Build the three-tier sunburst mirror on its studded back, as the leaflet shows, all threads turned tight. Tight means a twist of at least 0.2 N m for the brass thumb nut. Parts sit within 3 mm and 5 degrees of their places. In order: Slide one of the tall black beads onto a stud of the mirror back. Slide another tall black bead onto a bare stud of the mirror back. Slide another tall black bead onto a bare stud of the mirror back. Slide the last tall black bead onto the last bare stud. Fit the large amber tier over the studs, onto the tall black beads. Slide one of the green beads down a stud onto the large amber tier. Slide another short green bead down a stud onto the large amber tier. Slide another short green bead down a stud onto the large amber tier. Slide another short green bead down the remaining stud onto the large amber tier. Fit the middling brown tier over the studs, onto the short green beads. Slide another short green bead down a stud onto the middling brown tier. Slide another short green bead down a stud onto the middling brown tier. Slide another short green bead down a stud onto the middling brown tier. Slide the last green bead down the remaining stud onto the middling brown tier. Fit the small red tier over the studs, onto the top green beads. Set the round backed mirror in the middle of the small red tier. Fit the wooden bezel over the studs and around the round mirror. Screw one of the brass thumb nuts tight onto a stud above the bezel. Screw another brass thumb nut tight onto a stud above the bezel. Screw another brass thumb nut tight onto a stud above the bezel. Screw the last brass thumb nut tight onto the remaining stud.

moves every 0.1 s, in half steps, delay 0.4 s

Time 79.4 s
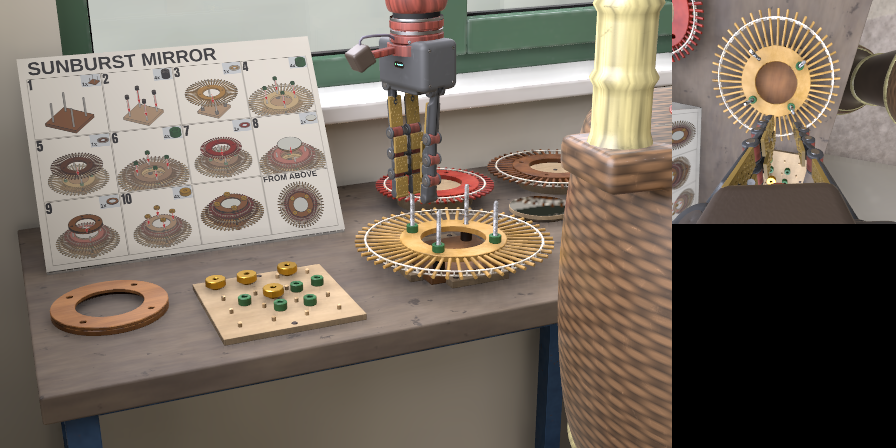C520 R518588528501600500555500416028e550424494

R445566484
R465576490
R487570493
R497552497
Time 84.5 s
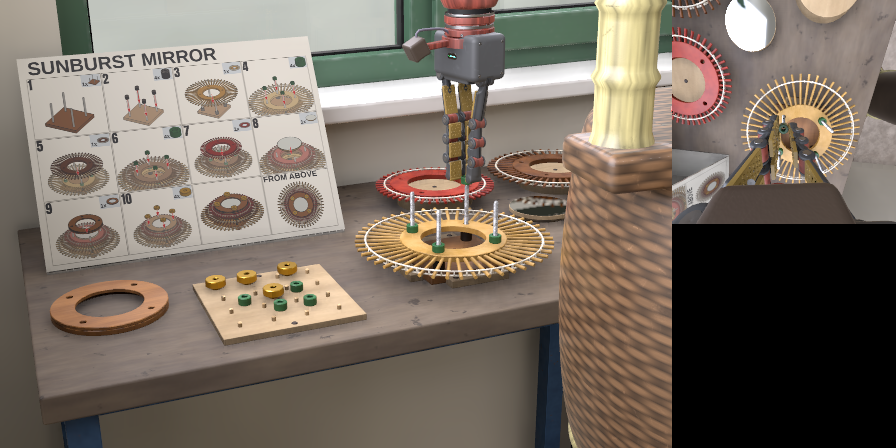C520 R539590553500600499549499413013e562429509

R502544499
R503532497503500501500
R503520497
hold
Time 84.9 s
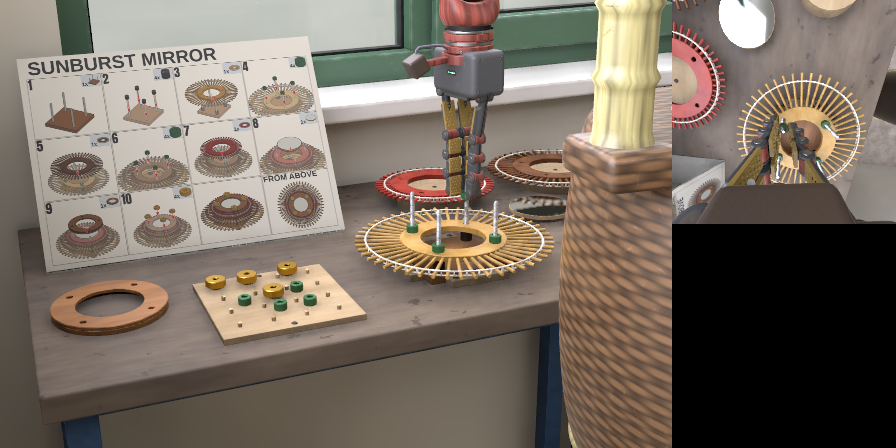C520 R538596553500600499549499413014e560433512

R501500497
hold
hold
R502498499
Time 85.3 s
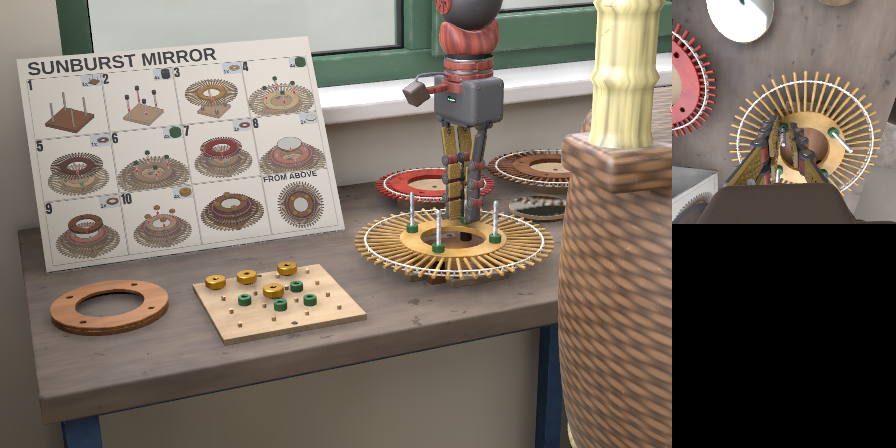C520 R538604553500600500549500413014e558438516

hold
hold
hold
hold
hold
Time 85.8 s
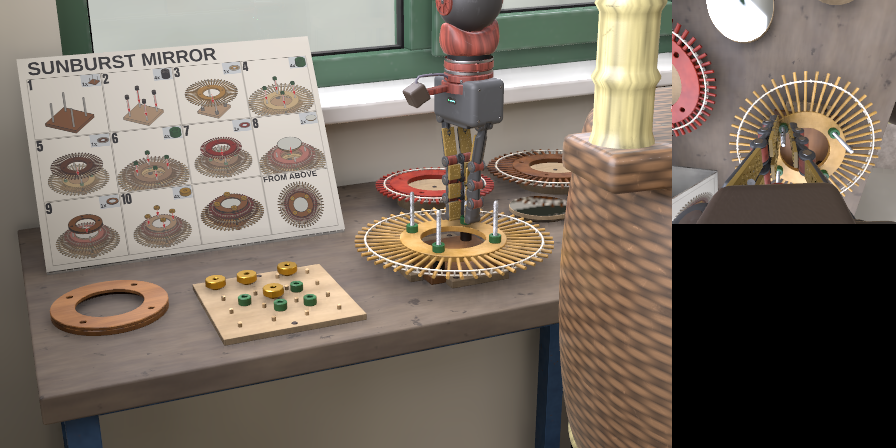C520 R538604553500600500549500413013e558439516

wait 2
R502498499500500500540
R501500497500500500540
R503500497500500500540
R503500497500500500540
R504500499500500500540
R502496499500500500540
R502496499500500500540
R501494497500500500540
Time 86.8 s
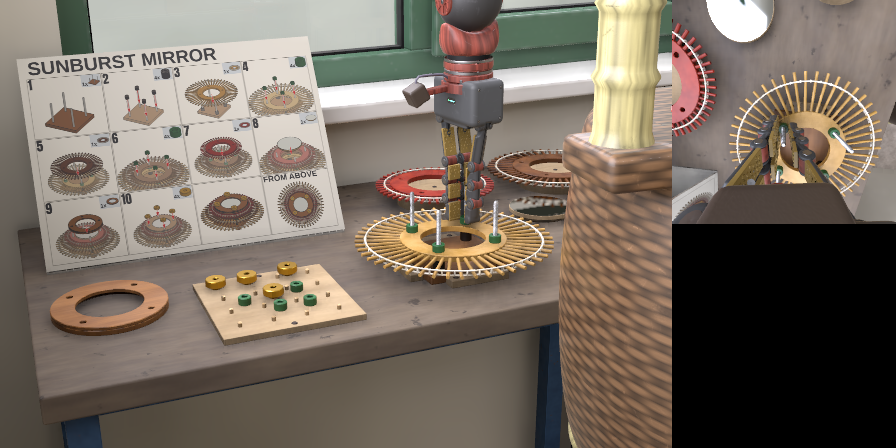C520 R538604553500600500549500413014e558439516

R502486499500500500540
R502472499501500502532
R502448499
R504428499500498500500
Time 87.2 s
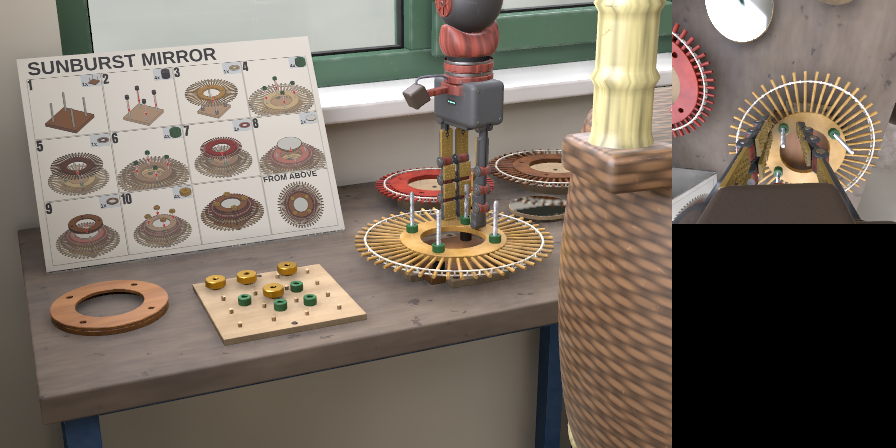C520 R539605553500600500549500413043e558439516

R510422512500494500500
R520434525499486498500
R532462549499466498500
R539488563497446499500
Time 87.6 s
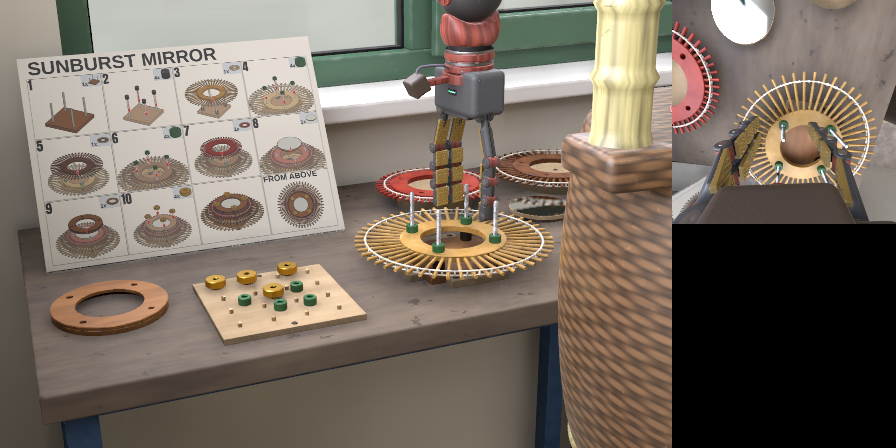C520 R539600553500600500549500413078e560435514

R543500570498432501500
R545500570500422500500
R546498567502418499500
R546498565502418499500
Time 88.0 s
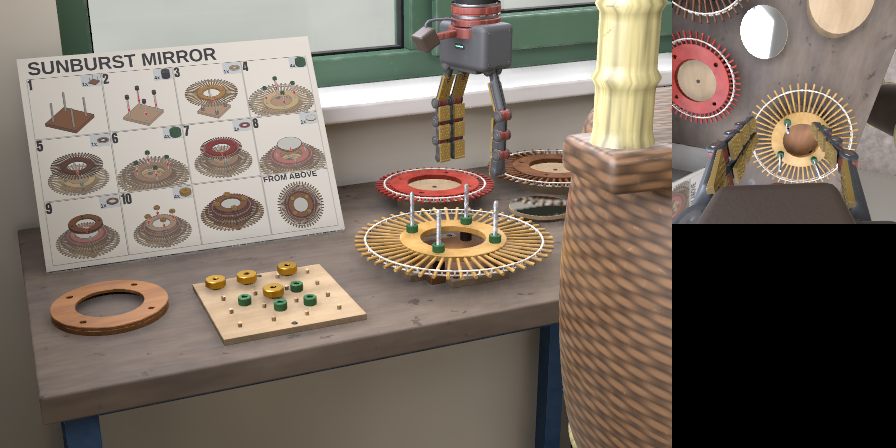C520 R542587559500600501559501419084e565427510

R544498568502418499500
R544500568502418499500
R543498570502418499500
R544500568502418499500
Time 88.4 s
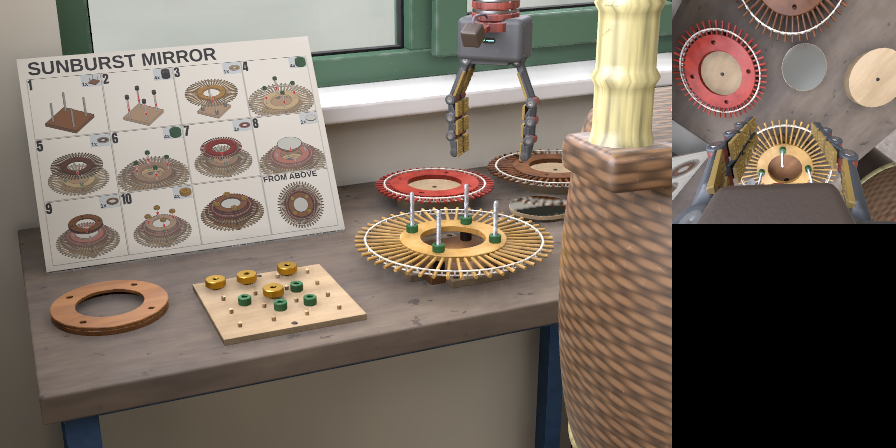C520 R550588573500600499592500461084e570431518

R544502568502418499500
R544506568502420499500
R541516565502428499500
R538530559502440499500
